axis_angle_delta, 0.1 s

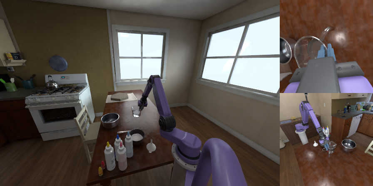R 500 -330 192, 36 -23 -90, -77 -62 -14, 11. Camera 29 460 709, 49 -80 -33, -85 -52 0

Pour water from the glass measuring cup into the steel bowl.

position: 5.0 1.7 0.5; rotation: 0.20 -0.95 -0.25 0.9; gripper: 0.0
